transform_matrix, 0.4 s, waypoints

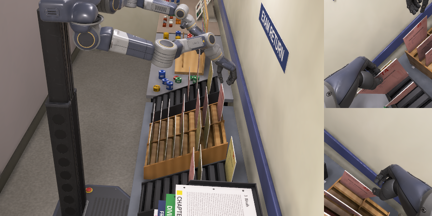R 667 63 1132, 0 -1 -100, 99 11 0, 14, tips 15 32 125, 22 61 126, 5 61 125, -12 62 122, -27 64 109. L 556 376 1139, 0 0 -100, -98 18 0, 0, tips 16 -40 124, 22 -54 126, 4 -53 124, -13 -50 122, -28 -50 109. Base. Camera 422 -1627 2014, -3 85 -53, 100 5 3
right matrix: -0.109 0.994 -0.004 0.667 0.994 0.109 -0.011 0.063 -0.010 -0.005 -1.000 1.132; gripper: 0.014; thumb: 0.015 0.032 0.125; index: 0.022 0.061 0.126; middle: 0.005 0.061 0.125; ring: -0.012 0.062 0.122; little: -0.027 0.064 0.109
left matrix: -0.179 -0.984 0.002 0.556 -0.984 0.179 0.004 0.376 -0.004 -0.002 -1.000 1.139; gripper: 0.000; thumb: 0.016 -0.040 0.124; index: 0.022 -0.054 0.126; middle: 0.004 -0.053 0.124; ring: -0.013 -0.050 0.122; little: -0.028 -0.050 0.109
base: 0.000 0.000 0.000

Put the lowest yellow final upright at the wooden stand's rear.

right matrix: -0.109 0.994 -0.008 0.664 0.994 0.109 -0.010 -0.081 -0.009 -0.009 -1.000 1.137; thumb: 0.015 0.033 0.125
left matrix: -0.178 -0.984 0.002 0.548 -0.984 0.178 0.004 0.311 -0.004 -0.001 -1.000 1.223; thumb: 0.016 -0.051 0.121; index: 0.020 -0.046 0.123; middle: 0.004 -0.052 0.123; ring: -0.012 -0.048 0.121
